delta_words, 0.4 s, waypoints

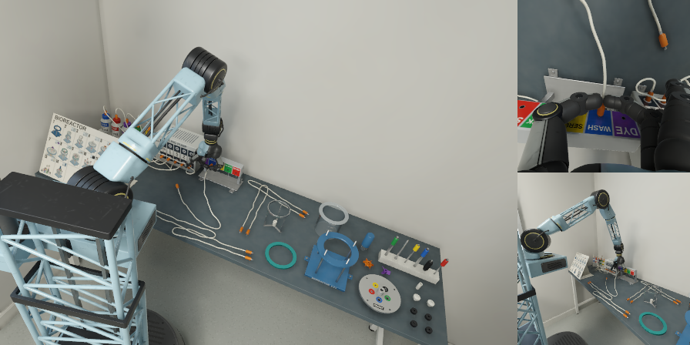R -65 1107 1359, 2 100 9, -97 0 25, 0, tips 0 -14 159, 30 110 169, 0 9 160, -30 108 169. Base. Camera 2015, 11 62 78, 98 -17 0

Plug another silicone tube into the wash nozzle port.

R right 5 up 7 away 17 tipaway 1 open 1t500511493i500500499m500485490r500502499
